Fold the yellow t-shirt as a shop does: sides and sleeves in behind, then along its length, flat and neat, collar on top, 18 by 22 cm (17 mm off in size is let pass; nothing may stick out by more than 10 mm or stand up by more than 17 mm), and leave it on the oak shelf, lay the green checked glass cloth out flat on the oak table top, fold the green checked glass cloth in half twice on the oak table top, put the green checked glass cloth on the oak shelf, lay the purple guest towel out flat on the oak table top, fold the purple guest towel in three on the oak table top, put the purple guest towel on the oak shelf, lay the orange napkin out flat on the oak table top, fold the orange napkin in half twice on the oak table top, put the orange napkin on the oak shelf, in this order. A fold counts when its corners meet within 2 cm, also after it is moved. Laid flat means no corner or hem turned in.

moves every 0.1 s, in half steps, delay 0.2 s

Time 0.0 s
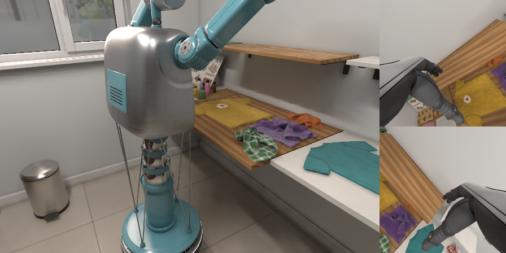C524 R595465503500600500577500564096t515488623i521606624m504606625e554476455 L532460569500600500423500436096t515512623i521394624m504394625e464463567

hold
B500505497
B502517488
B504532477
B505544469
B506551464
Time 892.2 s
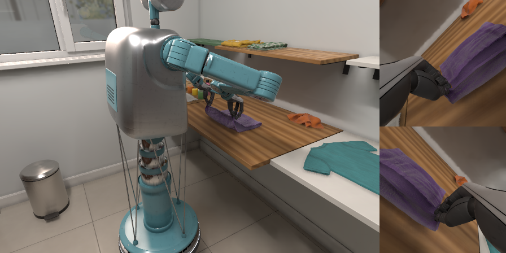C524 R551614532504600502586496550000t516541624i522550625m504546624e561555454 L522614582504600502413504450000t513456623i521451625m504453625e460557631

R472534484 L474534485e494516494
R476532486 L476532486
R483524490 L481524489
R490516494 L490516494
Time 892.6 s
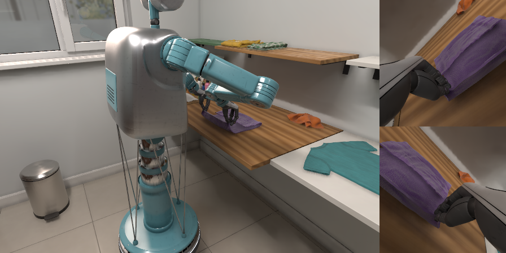C524 R545621528503600502587496550000t516541624i522550625m504546624e559560453 L516621579504600502413504450000t513456623i521451625m504453625e458561629

L495508497
hold
hold
hold
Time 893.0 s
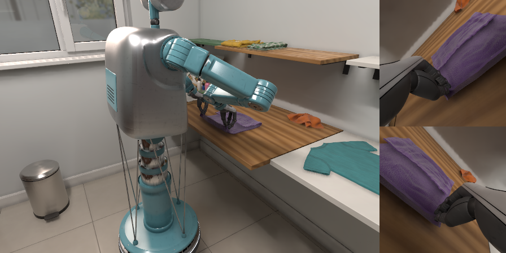C524 R543624527503600502587496550000t516541624i522550625m504546624e558562452 L514624577504600502413504450000t513456623i521451625m504453625e457564628

R504496500 L503496502499500502500
R508490502499500502500 L509490505
R514482508 L514482508499500502500
R521474512499500502500 L519474511
R525470512498500503500e513474505 L523468513498500503500
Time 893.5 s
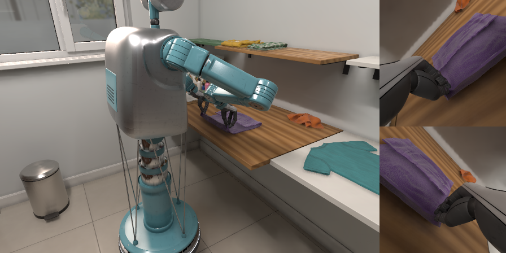C524 R544623528503600501587497550000t516541624i522550625m504546624e558561452 L515623578503600501413503450000t513456623i521451625m504453625e458563629

R527468513e515470506 L524468514
R529470514498500503500 L525470517498500503500
R531472515498500503500 L527472518498500503500
R532474516497502505500 L531474518497500505500
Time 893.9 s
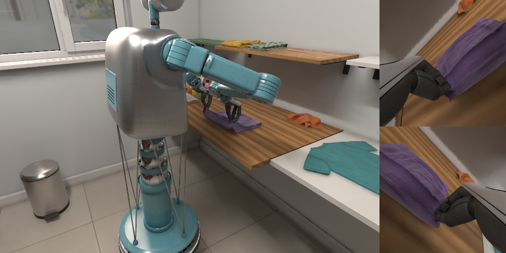C524 R549617530501600500587499550000t516541624i522550625m504546624e561557453 L520617581501600500413501450000t513456623i521451625m504453625e459559630

R535478520496500507500 L533478519496500507500e513472505
R537480521496500507500 L535480520496500507500
R537480521496500507500 L537480521496502507500
R535482520496500507500 L535484520495500509500
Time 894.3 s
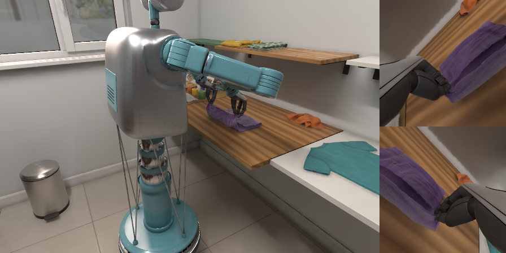C524 R556611534496600498587504550000t516541624i522550625m504546624e562552454 L526611584496600498413496450000t513456623i521451625m504453625e462554631

R535486520496500507500 L536486523496500507500
R537494521495500509500 L536494523496500507500
R538502522495500509500 L538500522496500507500
R538508522495500509500e503490523 L538508522495500509500
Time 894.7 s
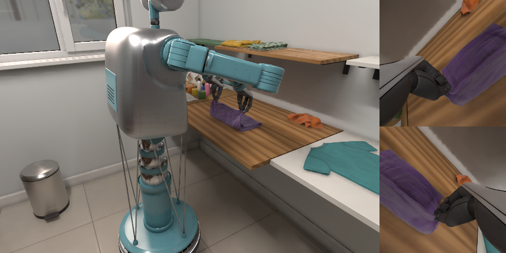C524 R564608538491599495586511549000t516541624i522550626m504546624e564548457 L534608589491599495414489451000t513456623i521451625m503452625e465550631

R539510520496500507500 L538510522495500509500
R538512522496500507500 L538512522495500509500
R537514521495500509500 L537514523495500509500e523494488
R537518521494500510500 L536518523494500510500
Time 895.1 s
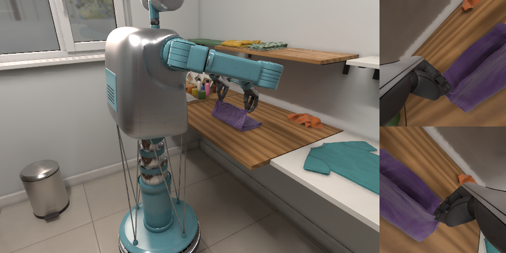C524 R572610543484598491585518549000t516541624i522550626m504546624e564547462 L542610593484598491415482451000t513456623i521451625m503452626e469549629

R537520521493500512500 L534520522494500510500
R534524517493500512500 L531524518492500509500
R531528515494500510500 L530528517492500509500
R527532513496500507500 L526532515495500509500
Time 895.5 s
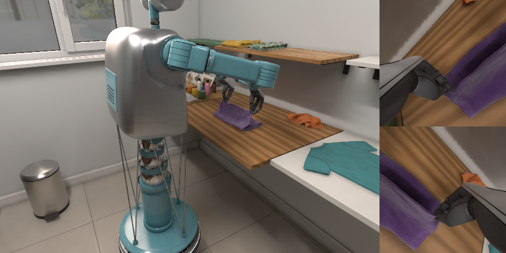C524 R579614547476596486583528548000t516541624i522550626m503546624e564547469 L549613598476596487417473452000t513456623i521451625m503452626e474549626

R521530512497500505500 L523530513497500505500
R514522508 L515522511
R509514505 L508514507499500502500
L503508502
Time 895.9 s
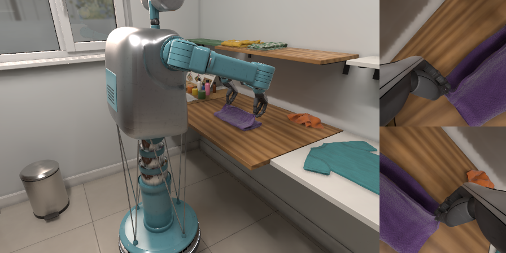C524 R584620550470594483581534547000t515541624i522549625m503546624e562550476 L554620600471594483418466453000t513456623i521451625m503452626e479551621

R503502499
hold
hold
R500502500
R502502501 L499502502
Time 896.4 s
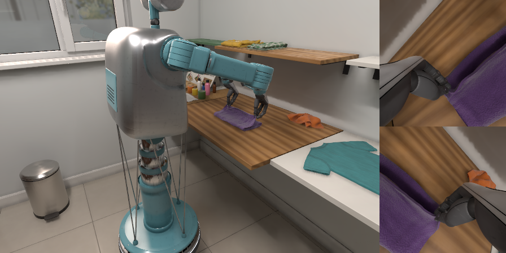C524 R585621550471594483582534547000t515541624i522549625m503546624e562551477 L555621601471594483419466453000t513456623i521451625m503452626e480552619

R503504502 L501506503501500498500
R505508503501500498500 L502508504502500497500
R505512503502500497500 L505510503502500497500
R507512504503500495500 L505512503502502497500
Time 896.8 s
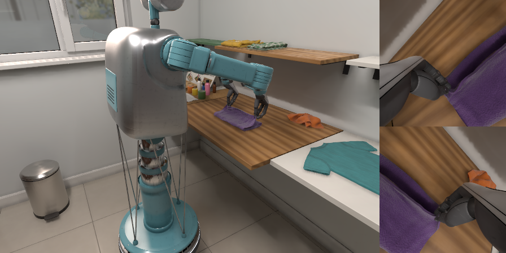C524 R585622551471594483582534547000t515541624i522549625m503546624e561551478 L555622601471594483418467453000t513456623i521451625m503452626e480553619

R509512505503500495500 L504512505503502495500
R507512504502500497500 L504512505
R507512504502500497500 L504512505502500497500
R507510504502500497500 L505510503502500497500
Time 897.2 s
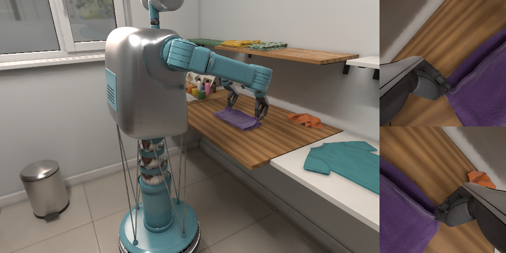C524 R587624552474595485583530548000t515541624i522549625m503546624e561553478 L556624602474595485417470453000t513456623i521451625m503452626e480554619

R503506502 L503506502
R502504501501500498500 L501504503
hold
hold
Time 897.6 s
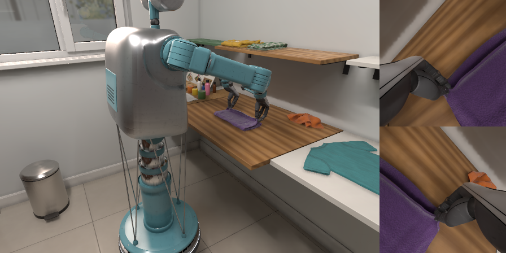C524 R588626553476596486583528548000t515541624i522549625m503546624e560554479 L557626602476596486417472453000t513456623i521451625m503452626e480555618

hold
R503500499
R504500500 L502500501
R507500504 L503500502
R509500505 L504500505
R510500506 L504500505
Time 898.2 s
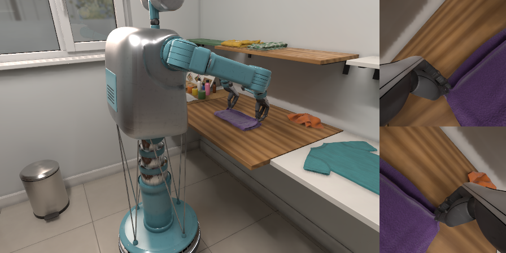C524 R588627553476596486583528548000t515541624i522549625m503546624e560554479 L557626603476596486417472453000t513456623i521451625m503452626e480555618

R510500506 L504500505
R507500504
R504500500 L502500501
R503500499
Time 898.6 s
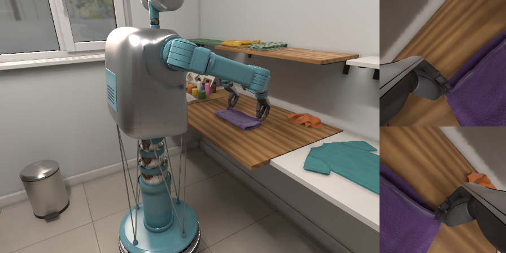C524 R590627554476596486583528548000t515541624i522549625m503546624e559554482 L558626603476596486417472453000t513456623i521451625m503452626e481555618

hold
hold
R500500500501500498500t505536480i496474486m502489494 L499500502501500498500t507467482i497524487m502514492
R500500500502500497500t503525488i497485492m501497497 L501500503502500497500t505479489i498515492m501505495
R503500499504500493500t500501498i500505500m500512501e505494491 L501500503504500493500t503502499i500494500m500491499
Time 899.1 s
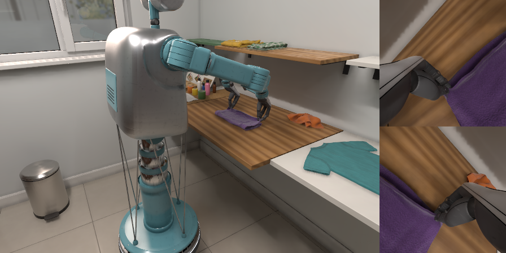C524 R591627554476596486583528548000t515541624i522549625m503546624e559554482 L559626603476596486417472453000t513456623i521451625m503452626e481555617

R503500499505500491500t499484501i500513500m500518501 L502500501506500490500t502519502i501483501m500484500
R503498499507500488500t499482500i499519500m501517500 L502500501507500488500t502522502i499482500m500482500
R499500502508500486500t500482500i498517498m501517500 L503500499508500486500t502520501i499484499m501485499e489498512
R499500502509500484500t500493500i499509500m500509501 L502498501509500484500t500507500i499493500m501493500
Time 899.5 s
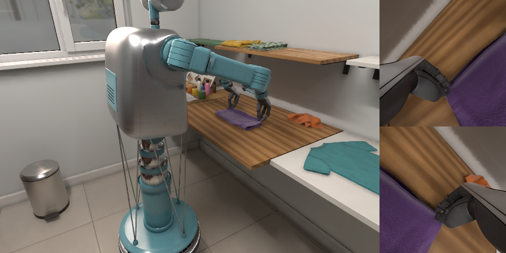C524 R592627554481597488584523549001t515539624i523556626m503555625e560553480 L559626604481597489415478452002t514460623i522443626m503443625e480555619

R502498501509500484500t500499500i499502500m500504501 L502498501509500484500t500501500i500499500
R502498501509500484500 L502498501509500484500t500498500
R502498501509500484500m500499500 L502500501509500484500m500501500
R501500503508500486500i500499500m500499500 L502500501508500486500t500499500
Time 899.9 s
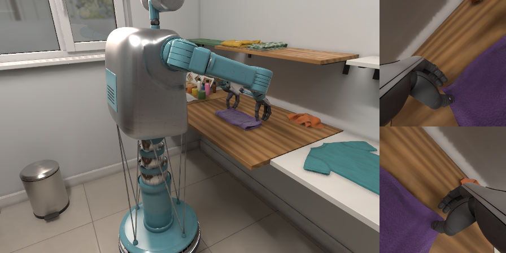C524 R592626555492600495586510550032t515523624i521570625m504570625e561554476 L560626605492600495414490451032t515477624i521430625m504430625e477556621

R502500501508500486500 L503500499508500486500
R502500501508500486500 L503498502508500486500
R502498501507500488500 L502498501507500488500
R501500503504500493500 L500500500504500493500
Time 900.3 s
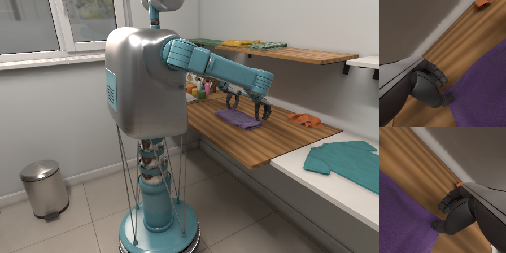C524 R593626555503600501587497550029t515525624i521569625m504569625e561556473 L561626605502600501413503450029t515475624i521431625m504431625e474558622

R502500501502500497500 L500500500502500497500
hold
L502500501501500498500
hold
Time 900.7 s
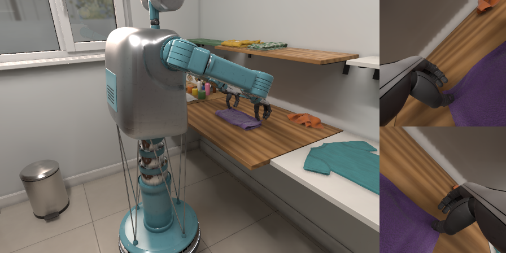C524 R594626556509600504586490550029t515525624i521569625m504569625e560557472 L561626605509600505414510451029t515475624i521431625m504431625e473559622

hold
R502500501 L503500499
R507500504 L507500504
R514498508e501492510 L516498509
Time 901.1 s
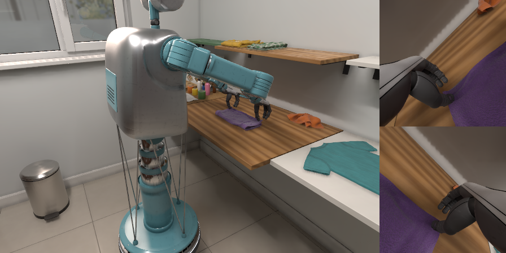C524 R594626556509600505586490550029t515525624i521569625m504569625e560558472 L562626605509599505414511451029t515475624i521431625m504431625e473559622

R521496512e501490514 L523496513
R524494514e499492518 L527494518
R529492514e499492518 L529492519
R528482511 L524484518
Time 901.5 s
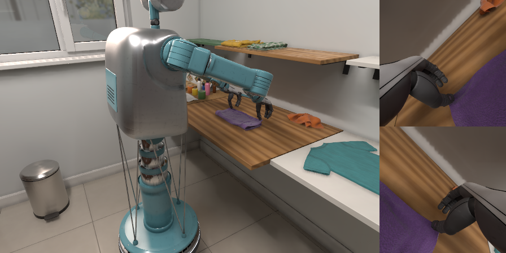C524 R597626558509600504586490550029t515525624i521569625m504569625e560556474 L565625607509599505414511451029t515475624i521431625m504431625e475559621

R524476507 L520476518
R520468502 L512466519
R516466496 L504464518e500474512
R513464489 L495464518499500502500
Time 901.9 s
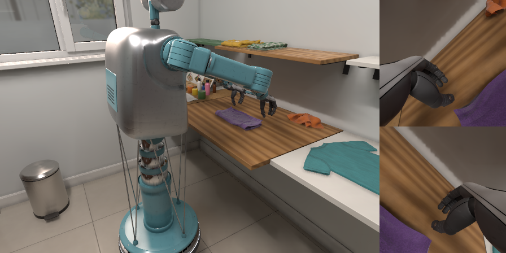C524 R602621560509600505586490550029t515525624i521569625m504569625e561554477 L570621611509599505414511451029t515475624i521431625m504431625e477556620

R510464483 L490466517
R509464480499500502500 L487466518499500502500
R507466479 L486466517499500502500
R506466478499500502500 L484464516499500502500
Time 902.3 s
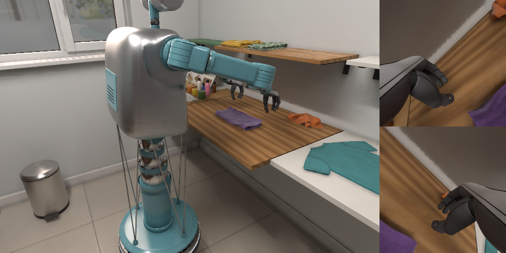C524 R605614557509600504586490550029t515525624i521569625m504569625e562550474 L569614615508600505414510451029t515475624i521431625m504431625e476551623

R506466478498500503500 L483466518498500503500
R507470479 L484470516
R505474482 L488474514
R502482488 L493482508
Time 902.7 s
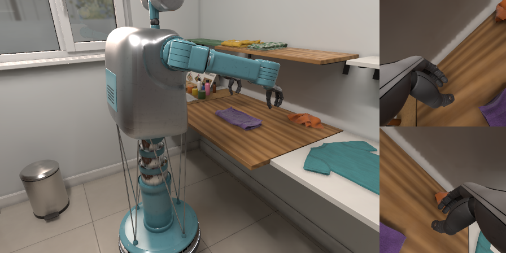C524 R606606552507600504586492550029t515525624i521569625m504569625e564546469 L566606619507600504414508450029t515475624i521431625m504431625e473548627

R501490494499500502500e503488495 L497490505
Re502490501
hold
hold
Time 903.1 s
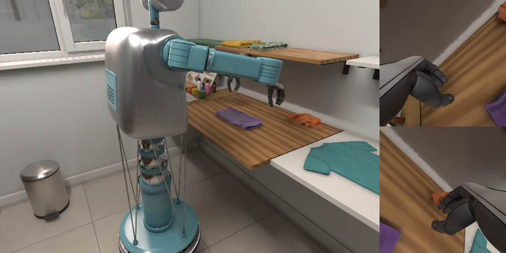C524 R607603550506600503586493550029t515525624i521569625m504569625e565544466 L564603621507600504414508450029t515475624i521431625m504431625e470546629

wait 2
R496504500 L496502495499500502500
R487506499 L493506489
R474510497499500502500 L487512479499500502500
R465514496 L482516471499500502500
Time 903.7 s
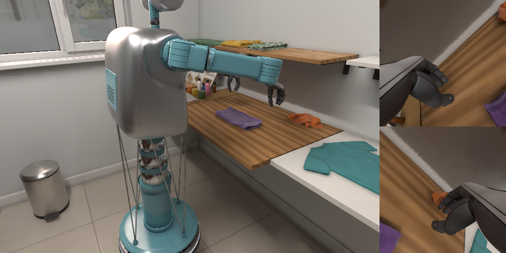C524 R607603550506600503587493550029t515525624i521569625m504569625e565543466 L564603620506600503413507450029t515475624i521431625m504431625e470545629

R463518497498500503500 L480518470498500503500e497502501
R461518496 L480518470
R461518496498500503500 L481516469499500502500
R461518496 L479518468498500503500
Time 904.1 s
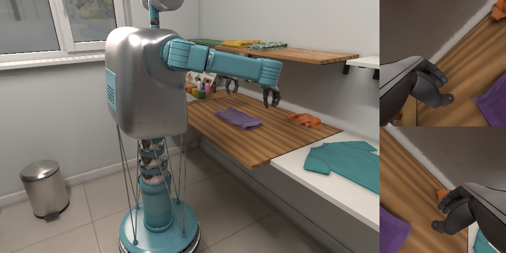C524 R600606549505600502587495550029t515525624i521569625m504569625e565545465 L560606615504600502413505450029t515475624i521431625m504431625e470547629

R461518496498500503500 L479518468498500503500
R461518496 L479518468498500503500
R461518496498500503500e499506497 L479518468
R461518496e500504500 L481518469498500503500
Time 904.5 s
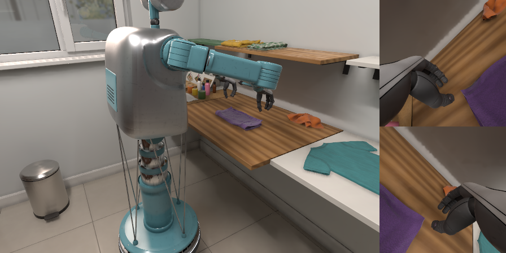C524 R591610549503600501587497550029t515525624i521569625m504569625e564547463 L556610608503600502413503450029t515475624i521431625m504431625e469549629

R467520497499500502500 L484520472
R476524498499500502500 L488524477
R489532503499500502500 L497532489499500502500
R501538505499500502500 L507538499
